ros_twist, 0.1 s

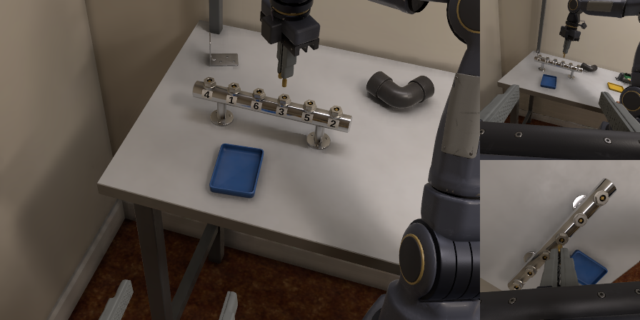R 379 -497 152, 0 0 -100, -73 68 0, 2. L 360 46 255, 9 -98 -18, -98 -12 13, 110. Camera 185 394 894, 20 -65 -73, -95 -31 2

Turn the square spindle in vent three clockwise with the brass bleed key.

right_twist: {linear: {x: -0.005, y: -0.001, z: -0.020}, angular: {x: -0.02, y: -0.02, z: 1.36}}
right_gripper: {position: 0.000}
left_twist: {linear: {x: 0.000, y: 0.000, z: 0.000}, angular: {x: 0.00, y: 0.00, z: 0.00}}
left_gripper: {position: 0.110}
